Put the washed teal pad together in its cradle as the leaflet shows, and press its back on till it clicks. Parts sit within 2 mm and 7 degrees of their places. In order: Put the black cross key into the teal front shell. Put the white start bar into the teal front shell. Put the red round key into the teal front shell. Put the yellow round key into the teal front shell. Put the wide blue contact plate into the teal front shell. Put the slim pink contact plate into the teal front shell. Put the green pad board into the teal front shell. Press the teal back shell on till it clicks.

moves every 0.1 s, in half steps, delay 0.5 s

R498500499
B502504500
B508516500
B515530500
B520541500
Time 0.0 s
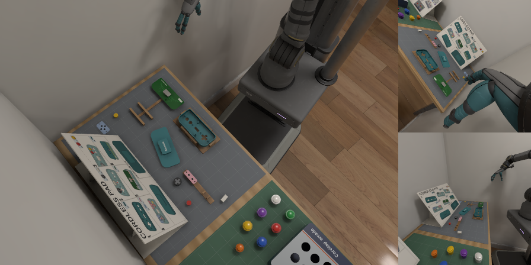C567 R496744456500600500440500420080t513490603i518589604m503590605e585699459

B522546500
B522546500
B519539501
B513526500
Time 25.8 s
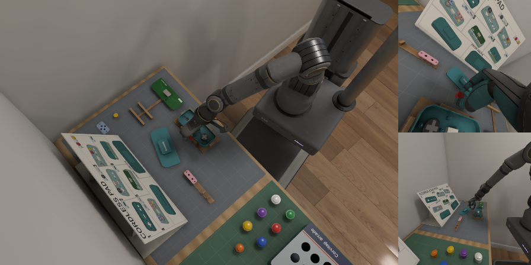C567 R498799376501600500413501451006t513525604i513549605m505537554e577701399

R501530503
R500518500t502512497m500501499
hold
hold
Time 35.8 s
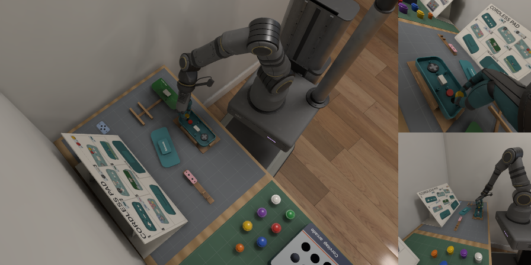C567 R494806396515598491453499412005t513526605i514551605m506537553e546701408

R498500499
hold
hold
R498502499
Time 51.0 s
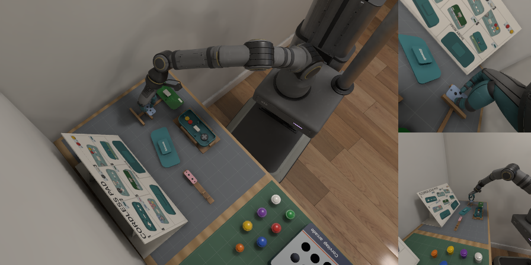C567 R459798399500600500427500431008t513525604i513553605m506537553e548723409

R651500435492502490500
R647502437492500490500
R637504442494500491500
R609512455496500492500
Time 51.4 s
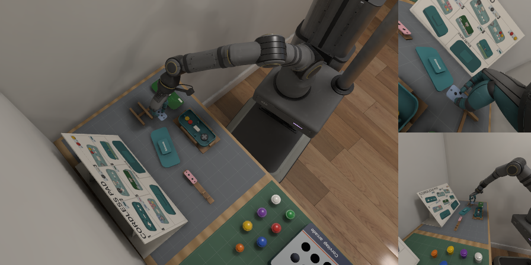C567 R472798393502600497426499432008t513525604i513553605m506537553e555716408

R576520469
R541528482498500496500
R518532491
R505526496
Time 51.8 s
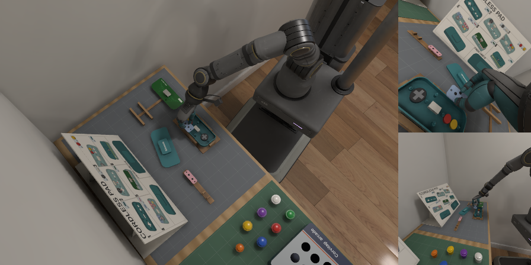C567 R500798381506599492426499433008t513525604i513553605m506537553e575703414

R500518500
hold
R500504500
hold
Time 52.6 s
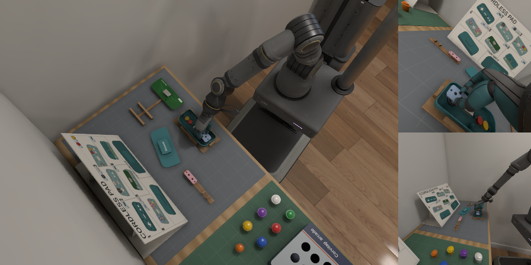C567 R510805377509599490426500433008t513525604i513553605m506537553e576702414

R500508500499500497500e498504489
R500510500
R500510500
R500510500
R500512500
hold
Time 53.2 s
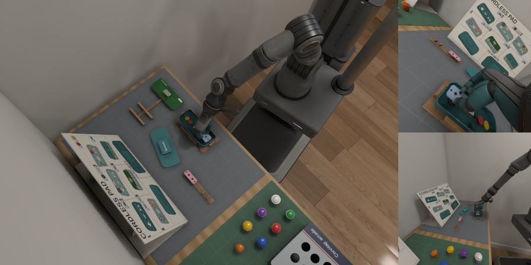C567 R511805377509599490426500433008t513525604i513553605m506537553e576702413

hold
hold
hold
Rt501508498i502492498
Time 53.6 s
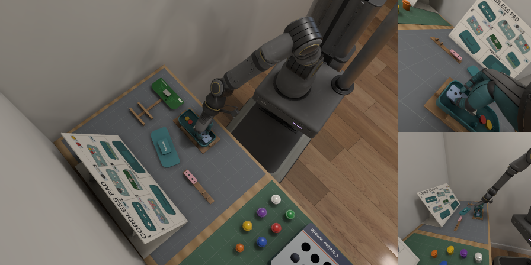C567 R511807377510599490426501433008t513525604i513553605m506537553e575703412

R498502499t500502499i500499499m500500502
R498500499t500494500i500506500m499499506
Rt500491500i500509500m499498507
R500494500t500491501i500509501m500500504
R500488500t500495501m500500502
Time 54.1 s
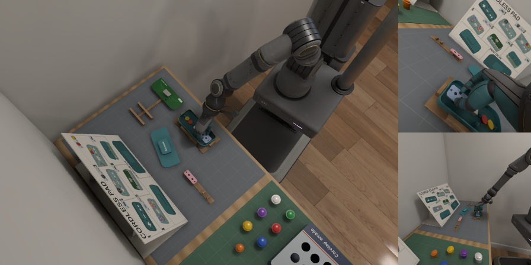C567 R511808377510599490426501433008t513525604i513553605m506537553e575703411

R498476499m500501503
R496464495
R493456478502500501500
R487456458502500504500
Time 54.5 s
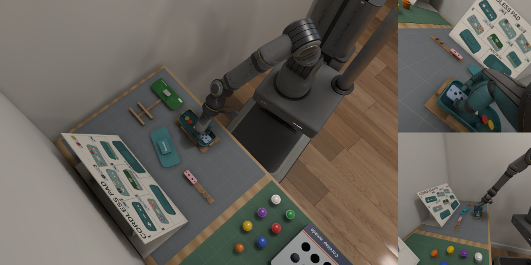C567 R511808377510599490426501433018t513518604i513561605m505536559e575703411

R478468425506500506500
R469482398507500507500
R462496374509500508500
R460506365509500511500
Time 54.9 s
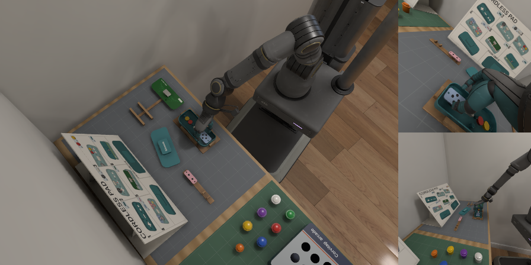C567 R510803376510599490426501433021t513516605i513563605m505537562e578702414

R464520370508500510500
R468532385508500510500
R476544417
R486550445
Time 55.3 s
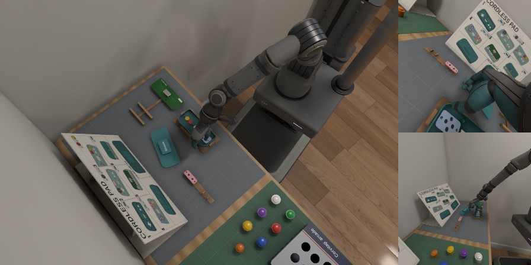C567 R507799364507600494426501433021t513516605i513563605m505537562e578703410

R492548473501502503500e487534470
R495540489
R497528498
R499518502
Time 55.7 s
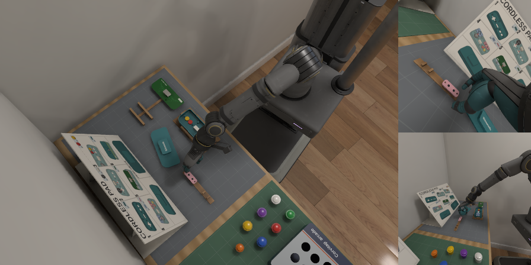C567 R500802343502600499426501433021t513516605i513563605m505537562e576712394

hold
hold
hold
hold
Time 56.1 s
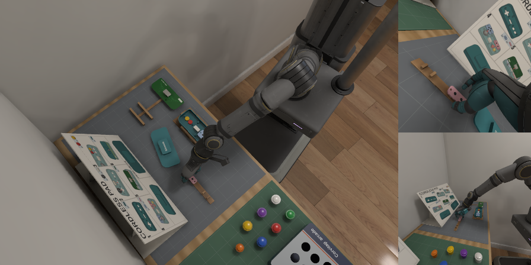C567 R499810337500600500425500434021t513516605i513563605m505537562e574719387

Rt500507500i500495500
hold
Ri500495500
Rt500506500i500495500
Ri500495500
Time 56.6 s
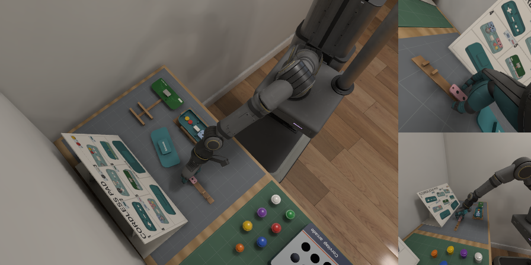C567 R499812338500600500425500434021t513516605i513563605m505537562e573719387

Rt500505500i500494500
Ri500496500
Rt500505498i500495498
Rt501510497i501491497m500500497
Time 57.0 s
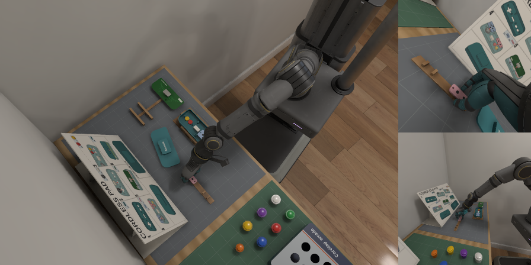C567 R499812338500600500425500434011t513523605i513557606m505537562e573719387

Rt501513495i502488495
R497496501i502488496
R497492501t501513496m500500497
R499480502
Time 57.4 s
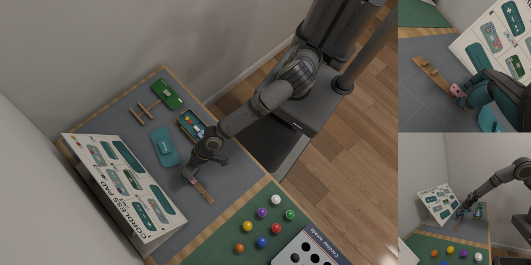C567 R499812338500600500425500434007t513525605i513555606m505537562e573719387

R501464503m500500497
R500450514
R498442532m500500498
R495446562
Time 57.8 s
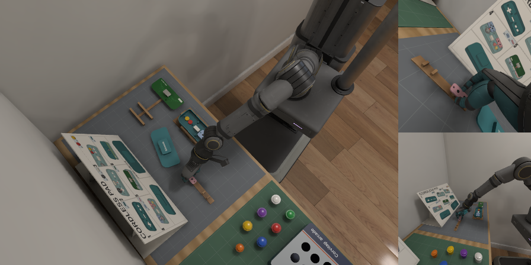C567 R499811338500600500425500434006t513526604i513554605m505537559e573719387

R495458595m500500498
R492474624
R491486640e493456579
R491496648m500501498e493464575
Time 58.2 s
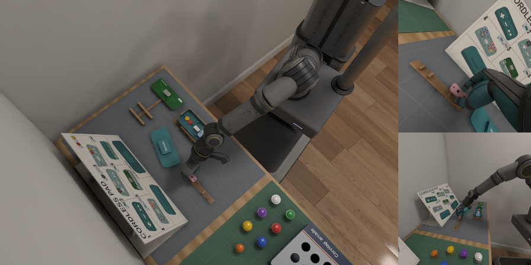C567 R499805339500600500425500434006t513526604i513554605m505537556e575717388

R491500650501498498500
R493504644
R493510633
R494520607
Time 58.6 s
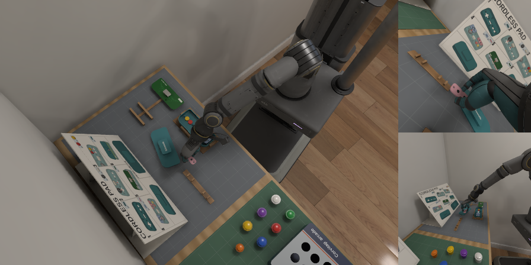C567 R497798358500600500425500434006t513526604i513554605m505537554e575707402

R495530576
R496536545
R497536522
R500530507
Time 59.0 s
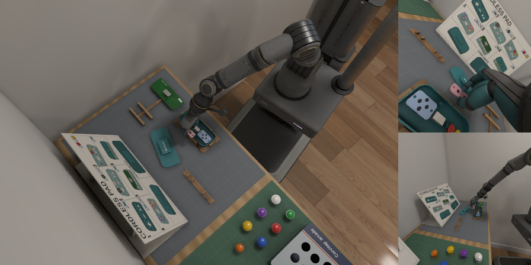C567 R496798380500600500426500433007t513526604i513554605m505538553e575704411

R499522502
hold
R498506499
hold
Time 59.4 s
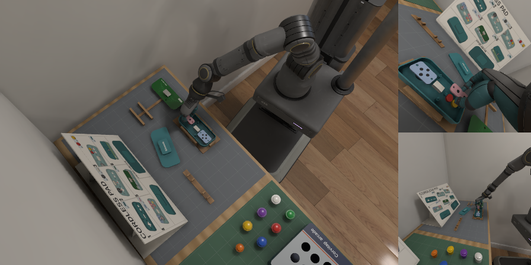C567 R496804393500600500426500433007t513526604i513554605m505538553e571704414

hold
hold
R502500501
R503504502501502503500
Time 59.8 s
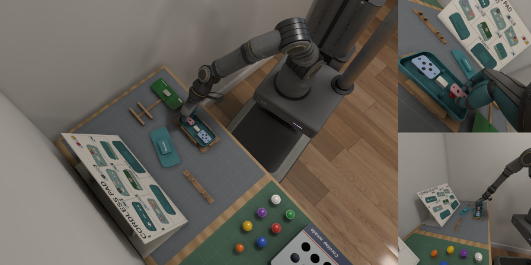C567 R496807394500600500426500433007t513526604i513554605m505538553e569705414

R503506502
R502510501
R500510500
R500512500
R500508500
R500506500
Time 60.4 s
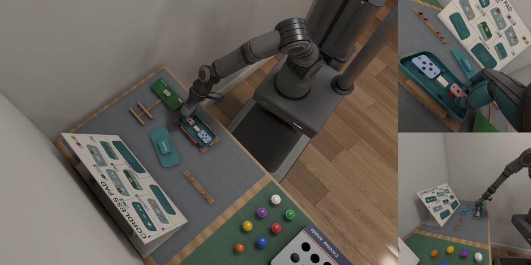C567 R496807394500600500425500433007t513526604i513554605m505538553e569705414

hold
hold
hold
Rt501510498i501491498
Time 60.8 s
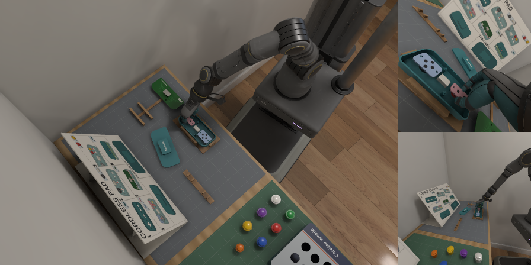C567 R496809394499600500425500434007t513526604i513554605m505538553e568706413

Rt500503499i500497499
Rt500499500i500501500
Rt500498500i500501500
R500496500t500498500i500502500
R500490500t500498500i500502500
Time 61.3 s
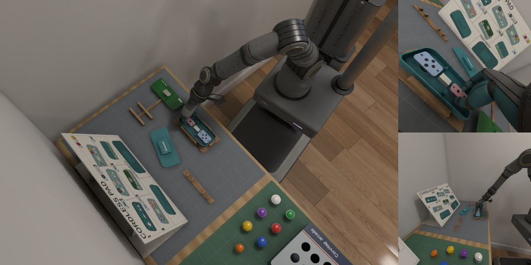C567 R496810394499600500425500434007t513526604i513554605m505538553e568706413

R500476500t500494500i500504500m500500501
R500462500m500499505
R498450499
R498450499m500500505
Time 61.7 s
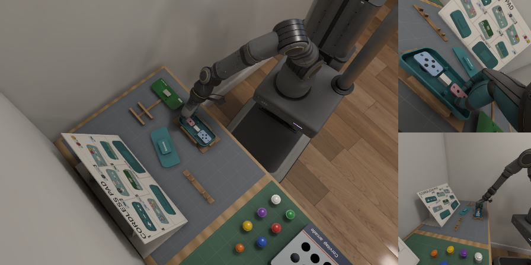C567 R496810394499600500425500434009t513525605i513556605m505538553e568706413

R498460499m500500505
R499472502
Rm500499503
Rm500500502
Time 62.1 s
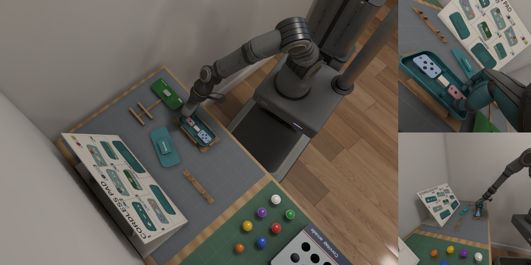C567 R496805394499600500425500434016t513519605i513559605m505537555e571704415

hold
hold
Rt500499500i500502500m500500501
Rt500493501i501509502m499500510
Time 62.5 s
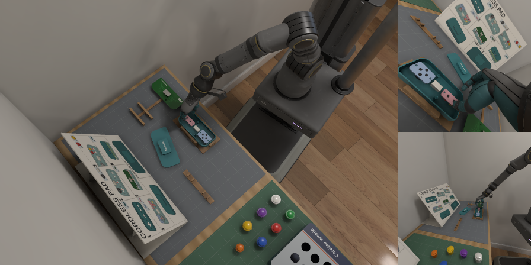C567 R496799394499600500425499434017t513518605i513560605m505537560e574702417

Rt500483501i503519501m499509527
Rt500476500i503521500m499533540
Rt500477497i505519497m500550532
Rt500485497i504512497m501539516
Ri504506498m501524502
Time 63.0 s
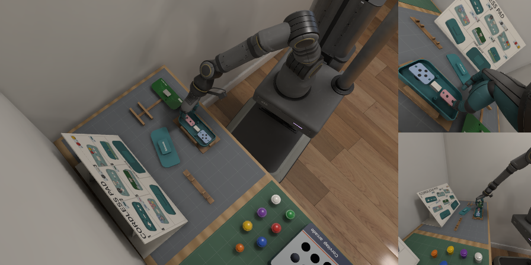C567 R496799394499600500425500434020t513517605i513563606m505536565e574702417

Ri502504499m501511500
hold
hold
R496498502t500511502i500495501m500494500
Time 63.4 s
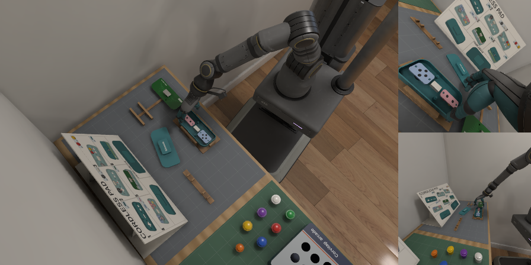C567 R496799394499600500425500434077t513492604i518585605m504579606e574702417

R493498507t500516502i500488501m500489500
R480498523t500516501i500488500m500489499
R466498540t500512500i500490500m500489500
R450498561t500510500i500490500m500488500
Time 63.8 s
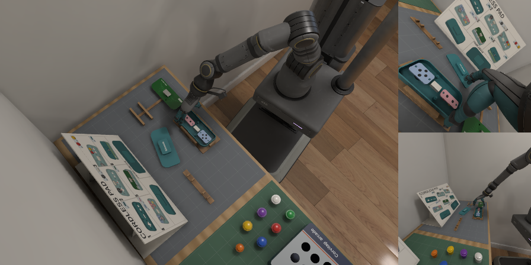C567 R496799394499600500425500434080t512489603i520589605m505589606e574702417

R440500576t500512500i500488500m500488500
R432502584t500507500i500489500m500488500
R430504588500500500500i500496500m500495500e435538497
R433514583t500503500i500496500m500495500
